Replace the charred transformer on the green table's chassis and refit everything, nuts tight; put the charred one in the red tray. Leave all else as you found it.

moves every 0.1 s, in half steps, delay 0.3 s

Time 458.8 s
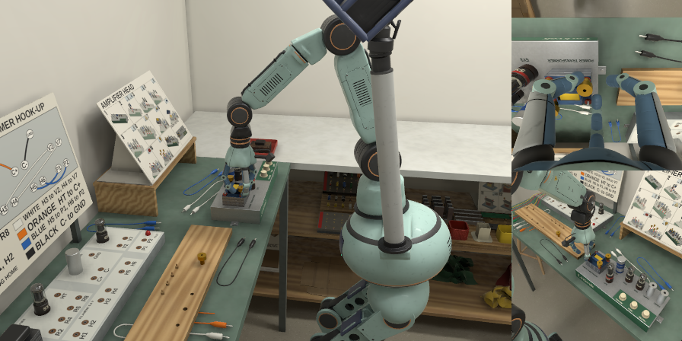C526 R488675582500600500435500424035t500473648i520513646m478513647e556560584

R439502519m504487498
R438500468m501495499
R467502437i489503499m499497500
R514502434i486502498
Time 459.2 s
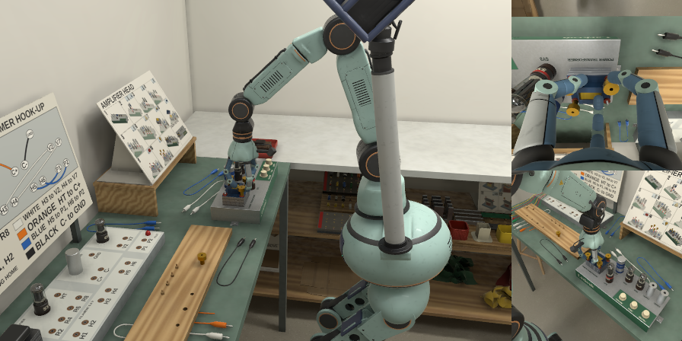C526 R486675593500600499434500425039t500475646i530510647m479515647e557560586

R559500465i496501500
R580502497t500513497i499502500m500501500
R546498540t500509498
R500500572t500502500m502497499
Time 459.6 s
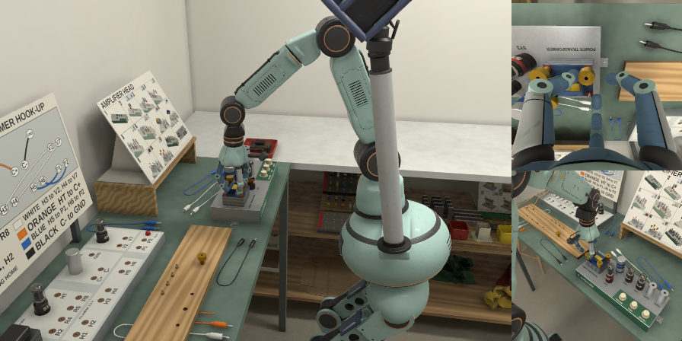C526 R483675583500600501435501424041t500463649i521511646m479512646e553561585

R459502558t500499500m503487498
R440502521m504486498
R467500481t500499500m501496499
R502502461i490503499m499500500
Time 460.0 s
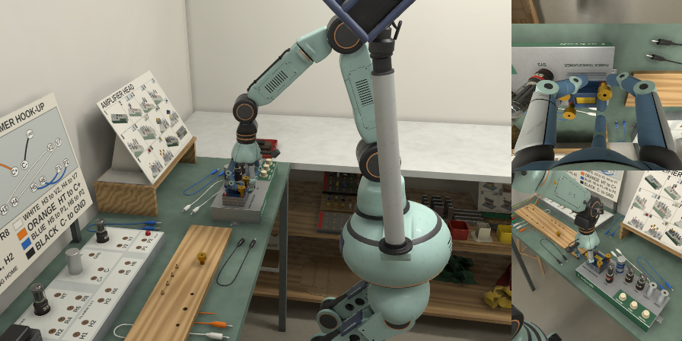C526 R489675591500600500434500424036t500476646i521513646m477518647e560559586

R511500470i488507499
R507500490i494503499
Ri498502500
hold
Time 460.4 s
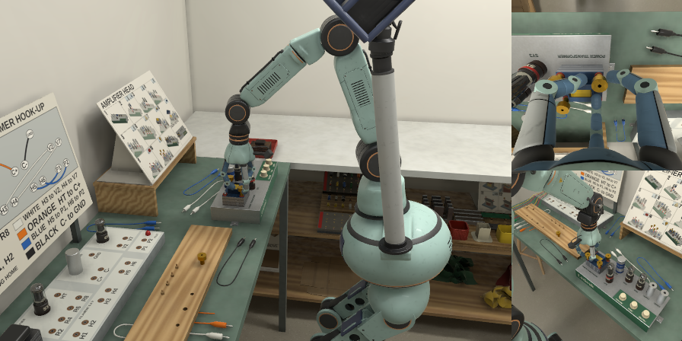C526 R486675587500600500434500425034t500475646i523511646m478512646e556560585

R500500500500496500500t500504500i497498500m504498500
R500500500500474500500
R500500500500452500500t500505500i497498500
R500502500500442500500t500505500i497498500m504498500
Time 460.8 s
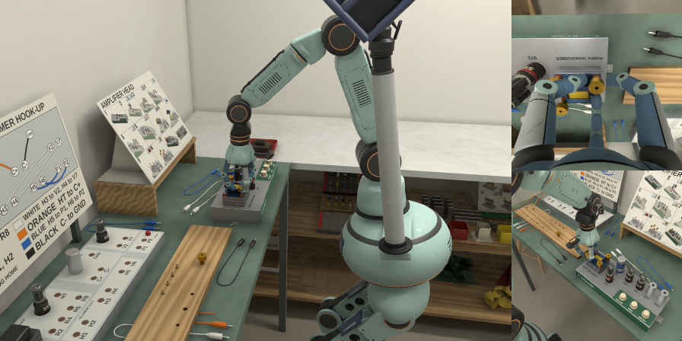C526 R486675587500600500434500425033t500475646i521512646m478512646e556560585

R501502498500446500500t500504500i497498500
R501500498500466500500i497498500m504498500
R500500500500496500500t500499500i501500500m504498500
R500500500500540500500t500503499i498498499m503498499
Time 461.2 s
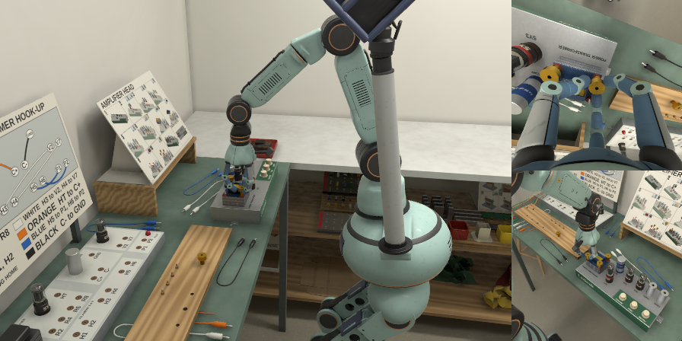C526 R486676587500600500468500405022t500481647i517510646m483510646e556560585

R500500500500578500500t500509496i491494495m508495495
R500500500500594500500t500513494i485492492m513491492
R500500500500598500500t500514493i484492491m514490491
R500500500500598500500t500512495i485495493m509491494
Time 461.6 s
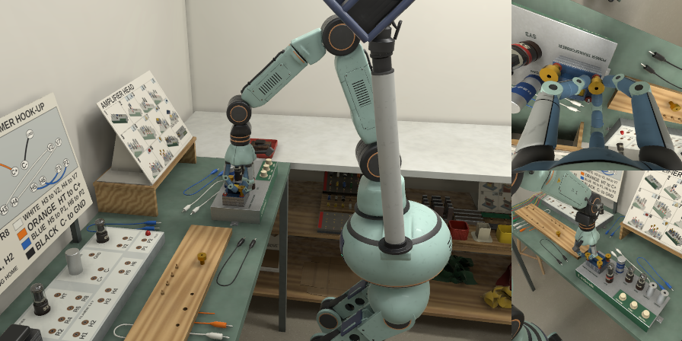C526 R486676587500600500454500411021t500481647i516509646m485510647e556560585

R500500500498592499500t500509496i487500495m506490495
R499500502498556499500t500509496i485503495m505487495
R497500501500520500500t500511495i483503494m506484494
Rt500512495i480503493m507483493
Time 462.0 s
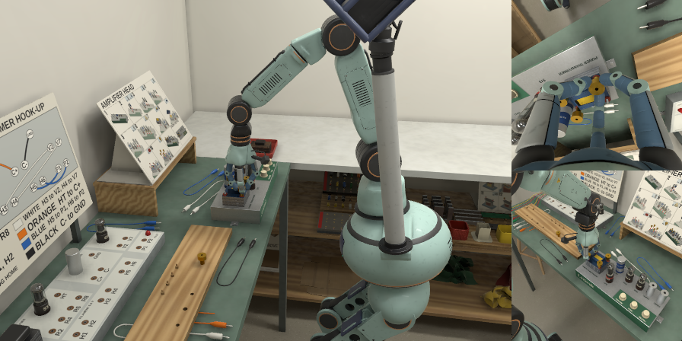C526 R486676587500600500404500473019t500483646i517503645m489513645e556560585

Rt500513494i479503492m507482492
Rt500510496i485499494m508489495
Rt500503499i495501499m502495499
Rt500499500i501500500m499501500
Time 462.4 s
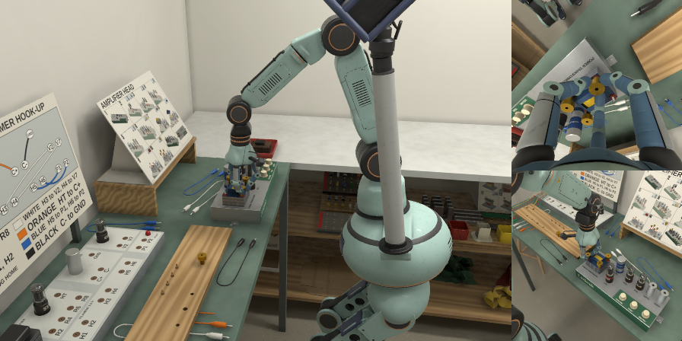C526 R486676587500600500402500481018t500483646i517503645m489512645e556560585

Rt500497500i503502500m497501500
R500500500t500495500i504504500m495502500
R500500500t500487499i510510500m487504500
Rt500488500i508510501m488503501
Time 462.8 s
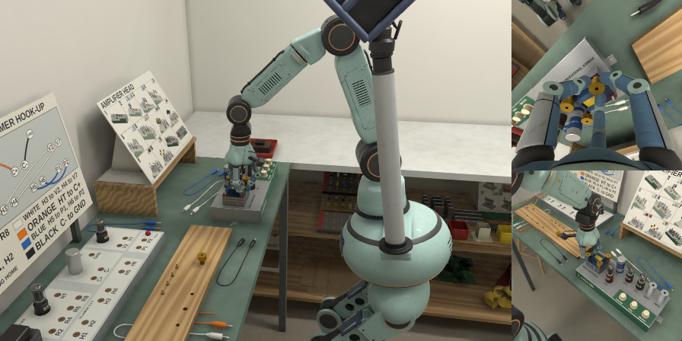C526 R486676587500600500402500481022t500481647i519503646m488514646e556560585

Rt500493500i505508501m490501501
hold
Ri500502500
hold
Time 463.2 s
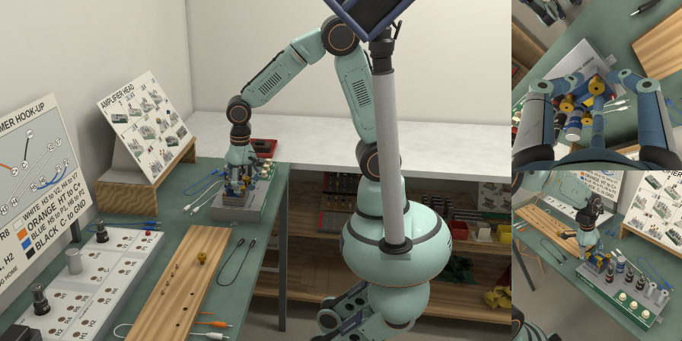C526 R486676587500600500402500481044t500469646i527512646m477516646e556560585

hold
R500496500
R500482500
R497470492500498500500
R484474462500488500500
R472486430500480500500
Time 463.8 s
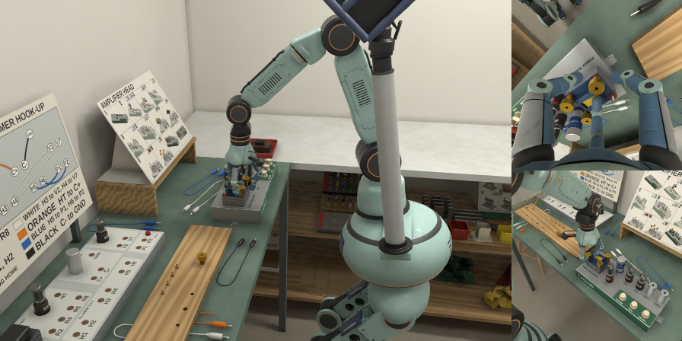C526 R486675587500600500402500481047t500468646i528515646m473516646e557560585

R466496410500474500500
R464498405500472500500
R462500404498472499500
R461500401497472501500
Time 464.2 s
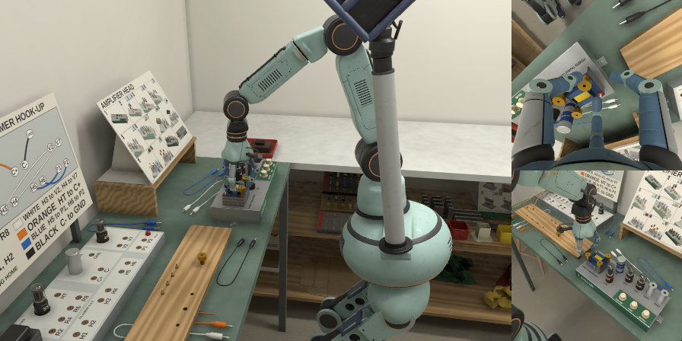C526 R483670579500600500404500473047t500468646i528515646m473516646e556560584

R463500402497472501500
R464500405499472502500
R462500404499472502500
R462502404498472499500
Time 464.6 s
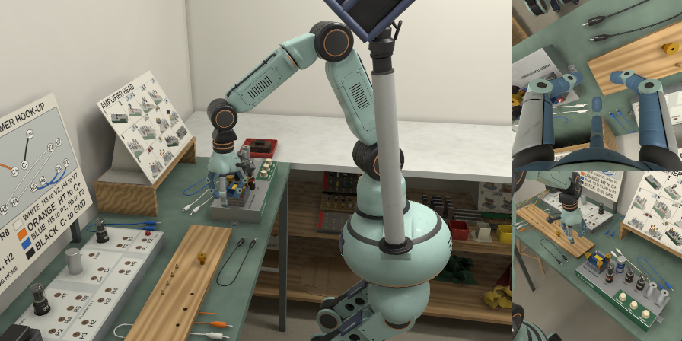C526 R474670558500600500411500453047t500468646i528515646m473516646e547564578

R463514407498472499500
R466530415497474501500
R474554436499482502500
R485572460499490502500
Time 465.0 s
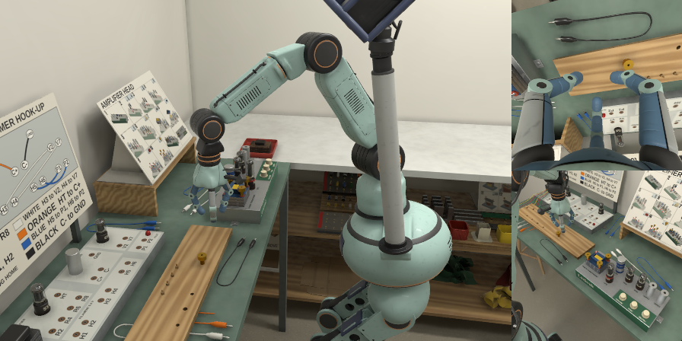C526 R466670537500600501423501436047t500468646i528515646m473516646e538570569

R495564482
R499544497497498501500
R499524502
hold
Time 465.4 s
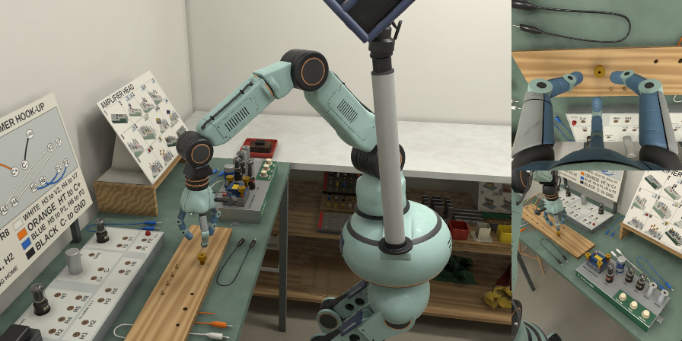C526 R461683521500600501434501425047t500468646i528515646m473516646e527580559

hold
hold
R502512501t500505500i496498500m504497500
R503522499
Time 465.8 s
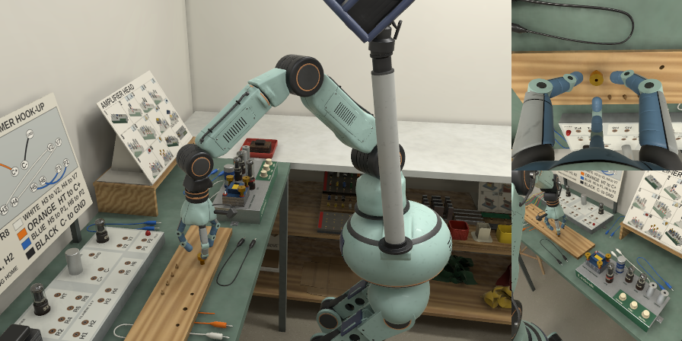C526 R460687521500600500434500425047t500468646i528515646m473516646e526581559

R501524498t500505500i496498500
R500522500t500505500i496498500m504498500
R500516500t500505500i496498500m504498500
R500508500t500505500i496498500m504498500
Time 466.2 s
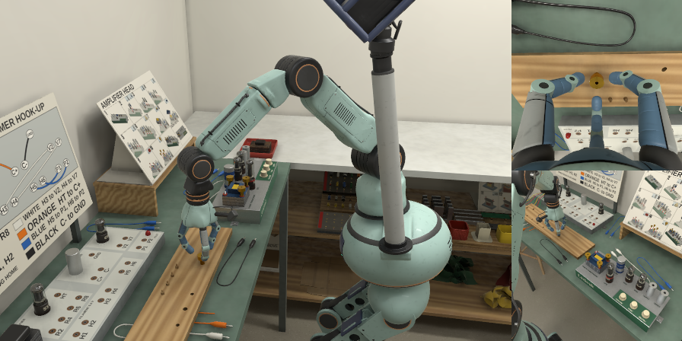C526 R461690521500600500434500425041t500472646i525514646m476514646e526582558

Rt500505500i496498500m504498500
Rt500505500i496498500m504498500
Rt500505500i496498500m504498500
Rt500505500i496498500m504497500
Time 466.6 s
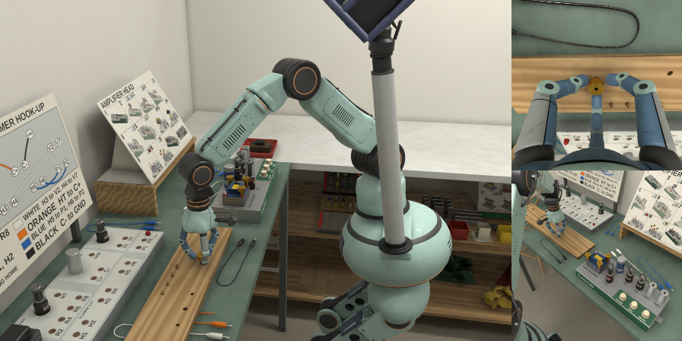C526 R461693521500600500434500425030t500478646i521512646m480512646e525583558

Rt500499500i496498500m500499500
Rt500503498i496498498m504497498
Rt500509495i490494494m511494494
Rt500513494i487492492m515492492
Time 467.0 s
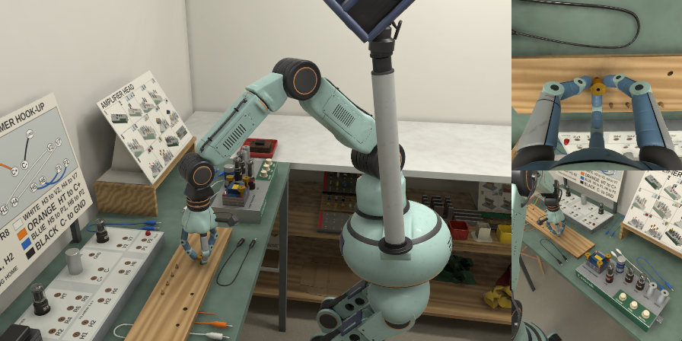C526 R461693521500600500434500425021t500483647i517510647m484510647e525583558

R500498500t500509496i490494495m512494494
R500484500
R500464500
R501436503
